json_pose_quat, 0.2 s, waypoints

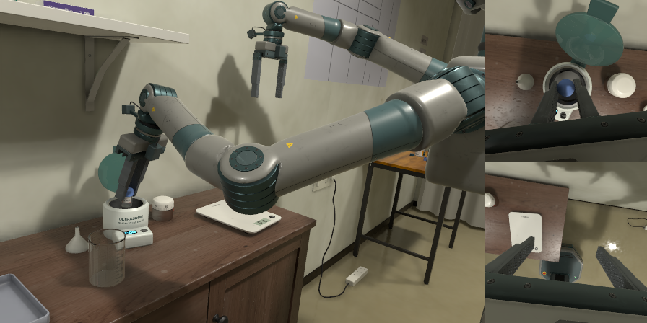R 670 32 373, 0 0 -100, 0 -100 0, 128. L 705 548 111, 33 9 -94, 26 -96 0, 32. Camera -71 1059 428, 61 -76 -23, -76 -64 9
{"right": {"position": [0.670, 0.032, 0.373], "rotation": [0.001, 1.000, 0.000, -0.001], "gripper": 0.128}, "left": {"position": [0.705, 0.548, 0.111], "rotation": [0.024, -0.976, -0.130, -0.172], "gripper": 0.032}}

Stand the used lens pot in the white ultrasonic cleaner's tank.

{"right": {"rotation": [0.000, 1.000, 0.000, -0.001]}, "left": {"position": [0.704, 0.548, 0.081], "rotation": [0.024, -0.976, -0.130, -0.173], "gripper": 0.000}}
